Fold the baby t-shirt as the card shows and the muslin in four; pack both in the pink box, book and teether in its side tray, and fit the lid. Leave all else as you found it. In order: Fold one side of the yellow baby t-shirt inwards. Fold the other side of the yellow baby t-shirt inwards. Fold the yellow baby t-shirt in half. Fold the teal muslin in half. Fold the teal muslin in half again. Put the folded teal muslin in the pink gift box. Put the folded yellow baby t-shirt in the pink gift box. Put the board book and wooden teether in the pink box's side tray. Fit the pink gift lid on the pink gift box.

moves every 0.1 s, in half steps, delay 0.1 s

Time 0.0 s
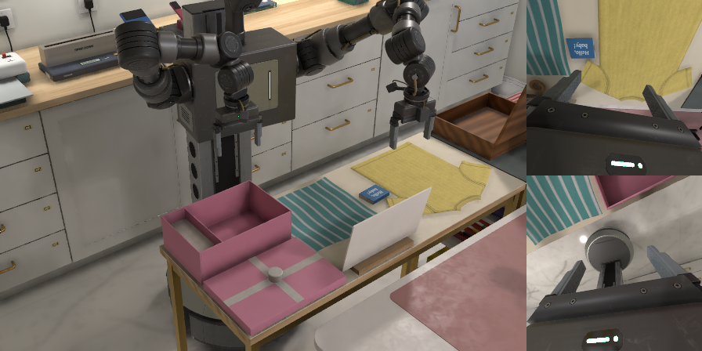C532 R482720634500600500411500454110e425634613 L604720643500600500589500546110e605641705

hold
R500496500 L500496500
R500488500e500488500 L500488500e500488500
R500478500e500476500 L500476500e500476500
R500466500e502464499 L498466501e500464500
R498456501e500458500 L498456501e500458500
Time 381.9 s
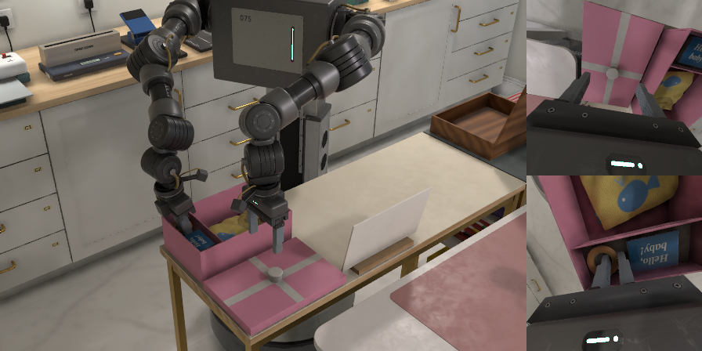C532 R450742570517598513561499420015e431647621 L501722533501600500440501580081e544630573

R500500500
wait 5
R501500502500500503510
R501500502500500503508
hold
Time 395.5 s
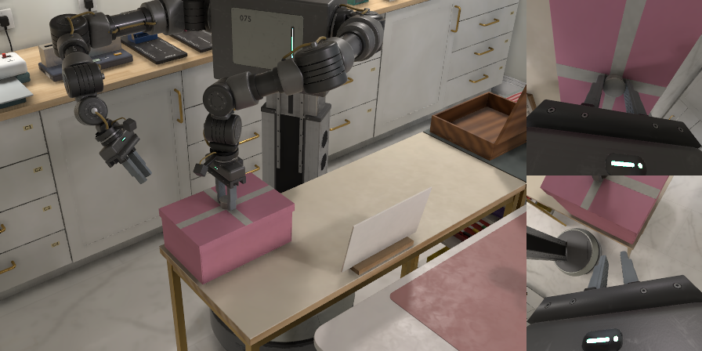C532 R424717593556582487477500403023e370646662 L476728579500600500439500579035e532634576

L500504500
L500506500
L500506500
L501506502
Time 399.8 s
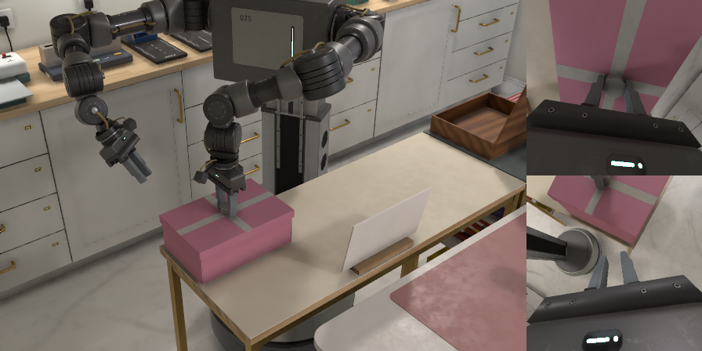C532 R424717593556582487477500403023e370646662 L476733579500600500439500579035e532638576

L500498500
L500496500
hold
hold
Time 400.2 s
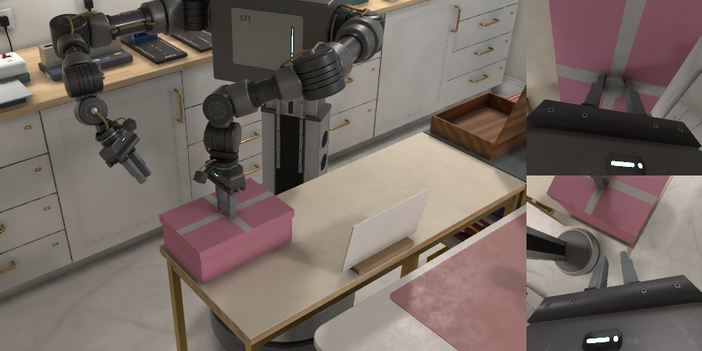C532 R424717593556582487477500403023e370646662 L476733579500600500439500579035e532638576

hold
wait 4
L501502502
L503504500
L503506500
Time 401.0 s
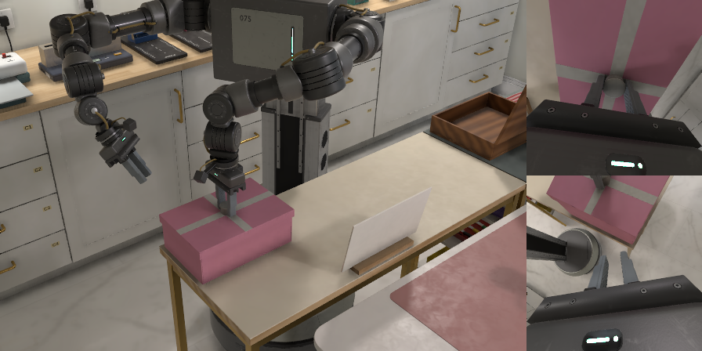C532 R424717593556582487477500403023e370646662 L476733579500600500439500579035e532638576

L500504500
L500506500
L500504500
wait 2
L500508500
L500512500
L500518500
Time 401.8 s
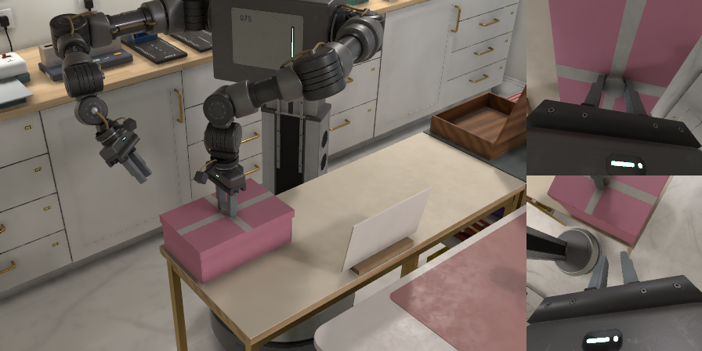C532 R424717593556582487477500403023e370646662 L476733579500600500439500579035e532638576

L500524500
L500528500
L500530500
L501532502
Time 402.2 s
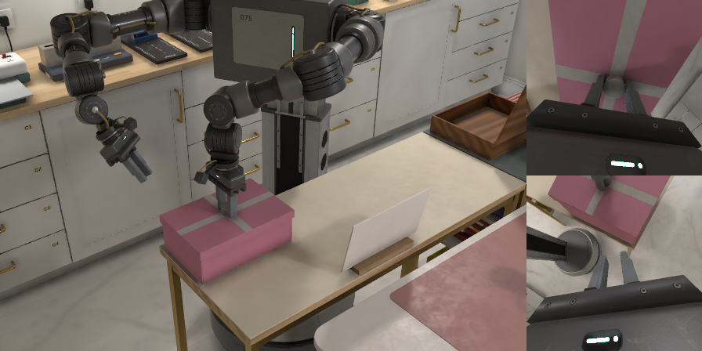C532 R425716593556582487477500403023e370646662 L476734579500600499439500579036e531639576

L501534502
hold
L502536499
hold
L502538499
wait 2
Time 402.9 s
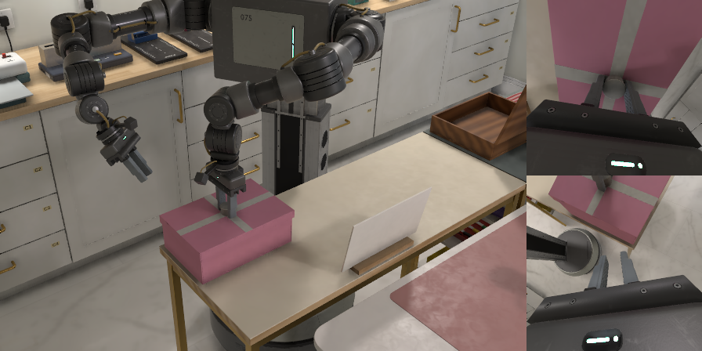C532 R425716594556582487477500403023e370646662 L476734579499600499439500579035e531639576

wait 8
L502530499
L502524499
L502516499
L502510499
L502508499
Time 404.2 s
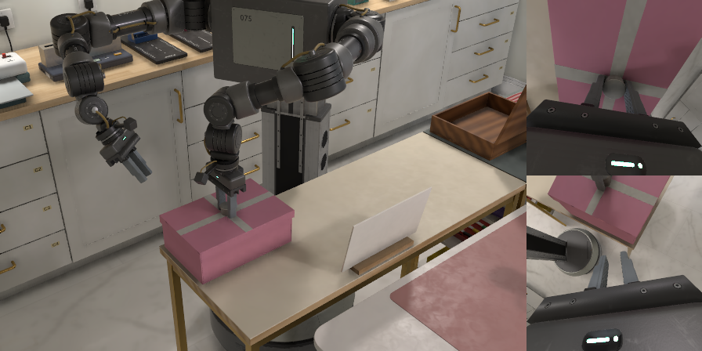C532 R424717593556582487477500403023e370646662 L476734579499600499439500579035e532639576

hold
hold
L499500498500500500500
hold
hold
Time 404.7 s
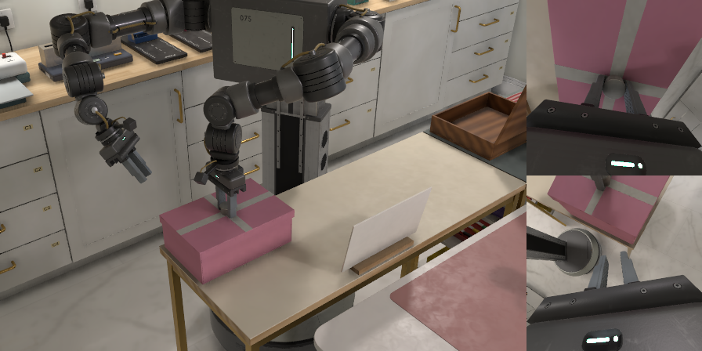C532 R424717593556582487477500403023e370646662 L476734579499600500439500579035e532639576

hold
L501502502
hold
R500502500500500500540 L501502502500500500540
R500500500500500500540 L500502500500500500540
R500500500500500500540 L500502500500500500540
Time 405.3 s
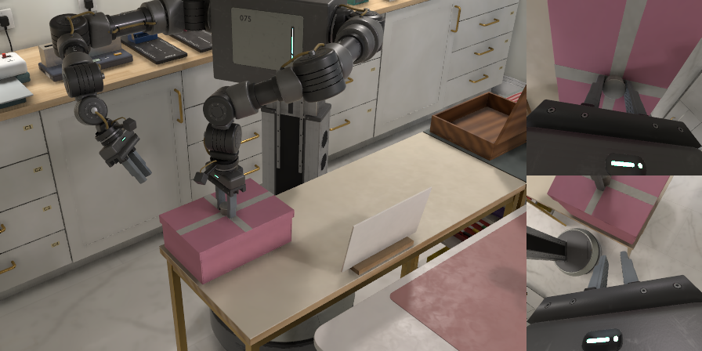C532 R424717593556582487477500403023e370646662 L476734579500600500439500579035e532639576

R500500500500500500540 L500502500500500500540
R500502500500500500540 L501502502500500500539
R500502500500500500528
hold
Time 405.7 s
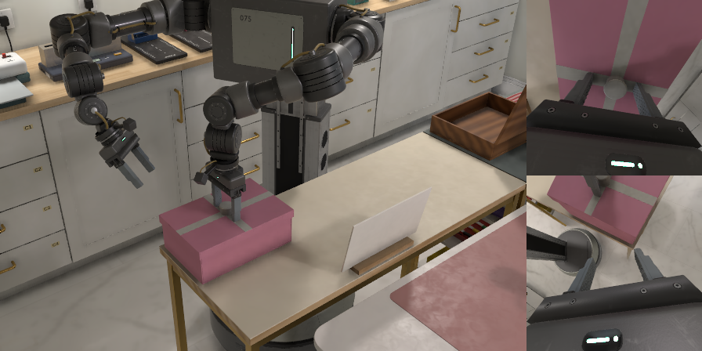C532 R424717593556582487477500403076e370646662 L476734579500600500439500579079e532639576

hold
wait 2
L500500500
L500494500
L500484500
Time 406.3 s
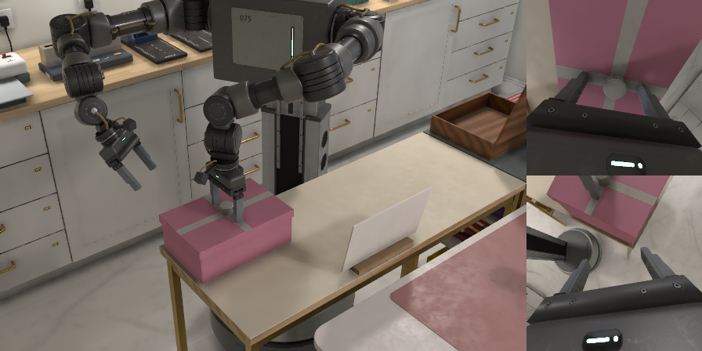C532 R424717593556582487477500403090e370646662 L476734579500600500439500579090e532639576

L502470499
L501456502
L501446502
L505442506500498500500e507452505
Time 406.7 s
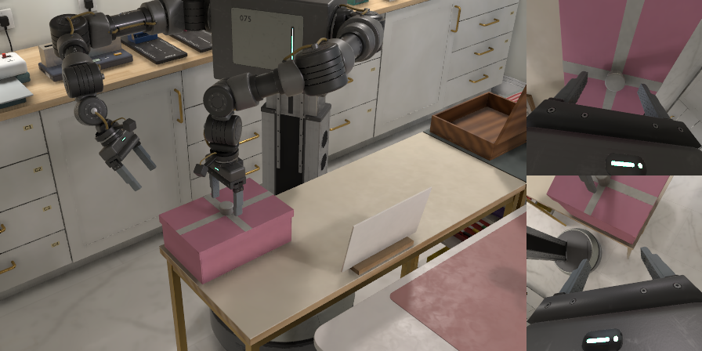C532 R424717593556582487477500403090e370646662 L476727579499600500439500579090e533635576

L509440513502494499500e508438509
L514442525502492499500e512442508
R501498502 L519448531502492499500
L523454536500492500500
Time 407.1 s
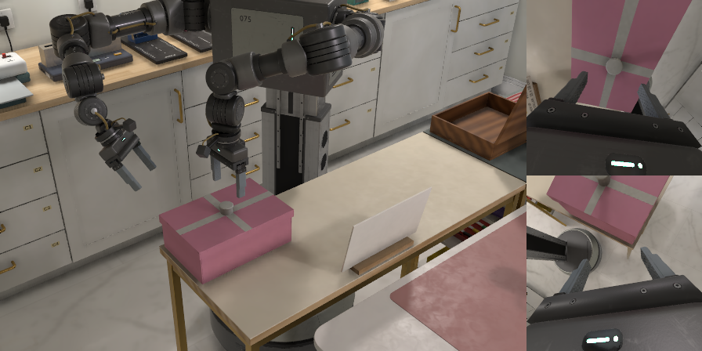C532 R424717593556582487477500403090e370646662 L478715583500600500436500577090e535624577

L524462537500490500500e521466503
L525470539500490500500e516460507
L528472542502488499500e515460508
L530474548502486499500e518468506
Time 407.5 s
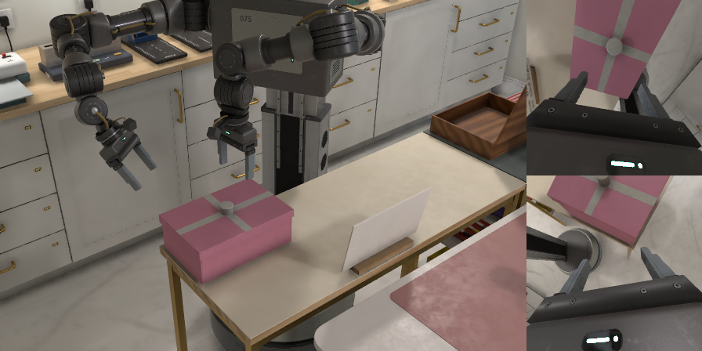C532 R424717593556582487477500403090e370646662 L483708590500600500431500572090e539617578

L533478551502486499500
L533484548500488500500
L531490542500490500500
L526494536500492500500
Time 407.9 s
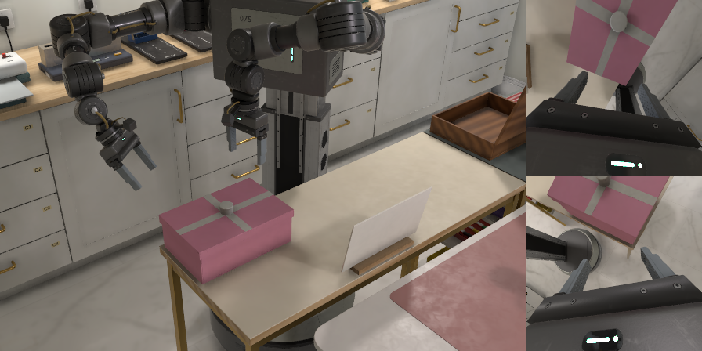C532 R424717593556582487477500403090e370646662 L490704600500600500425500566090e542612579

L519496528502494499500
L511498519502496499500
L505500509
hold
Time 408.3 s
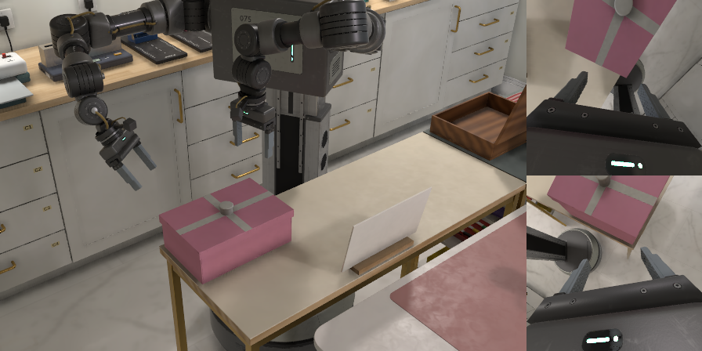C532 R424717593556582487477500403090e370646662 L493703605500600500422500563090e544611579

hold
hold
R500500500
hold
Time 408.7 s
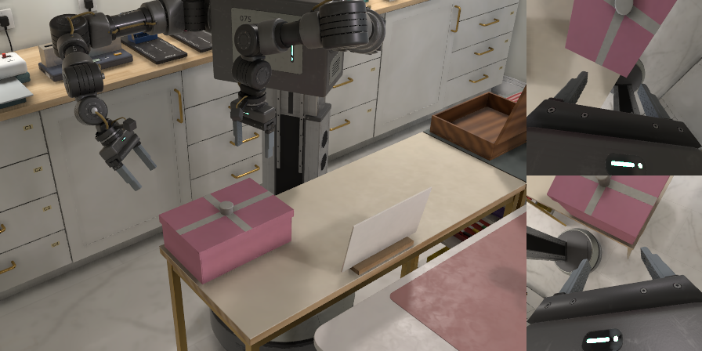C532 R424717593556582487477500403090e370646662 L494703605500600500422500563090e544611579

hold
hold
hold
hold
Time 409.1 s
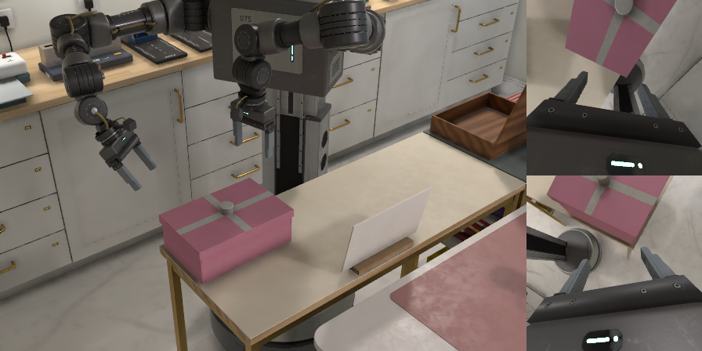C532 R424717593556582487477500403090e370646662 L494703605500600500422500563090e544611579

done
